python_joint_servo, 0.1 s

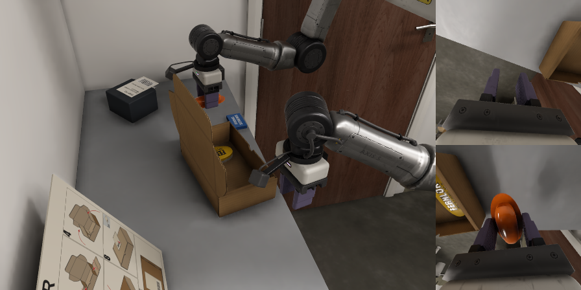R joints 12 0 -3 99 0 -111 0, 462 -215 107, 0 0 -100, 6 -100 0, 49. L joints 13 20 -16 110 25 -115 28, 435 249 152, 0 1 -100, 9 -100 -1, 34. Torso joints 592. Base. Camera 743 689 686, -25 -74 -62, -94 33 -1
right.servo_j([0.211, -0.004, -0.052, 1.734, 0.004, -1.946, -0.004])
right.gripper.move(0.049)
left.servo_j([0.225, 0.356, -0.275, 1.920, 0.434, -2.013, 0.490])
left.gripper.move(0.034)
torso.move(0.592)
base.move(0.000, 0.000, 0.000)

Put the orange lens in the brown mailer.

right.servo_j([0.269, -0.012, -0.177, 1.675, 0.035, -1.944, 0.112])
right.gripper.move(0.039)
left.servo_j([0.226, 0.357, -0.274, 1.922, 0.435, -2.016, 0.490])
torso.move(0.591)
